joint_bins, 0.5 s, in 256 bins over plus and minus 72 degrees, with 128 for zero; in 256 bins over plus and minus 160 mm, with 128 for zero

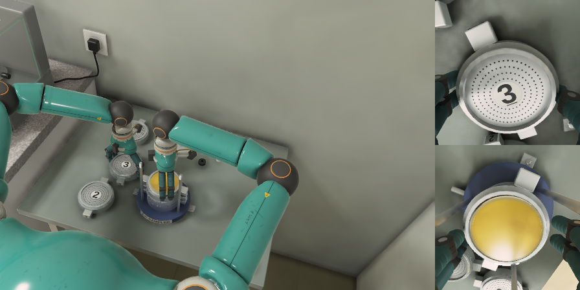R joints 120 44 -78 102 99 -87 -123, 456 -6 112, 1 0 -100, -88 -47 -1, 96, tips 0 -57 146, 12 56 147, -12 56 147. L joints 116 61 -95 99 -82 71 -43, 524 159 18, 0 0 -100, -24 -97 0, 96, tips 0 57 146, 12 -56 147, -12 -56 147. Torso joints 392. Base. Camera -141 -252 999, 66 12 -74, 31 -94 12

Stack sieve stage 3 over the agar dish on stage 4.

139 130 135 122 140 117 125 195 128 128 128 128 128 128 128 128 128 136 132 136 129 136 142 129 165 128 128 128 128 129 129 128 128 128 129 128 128 128
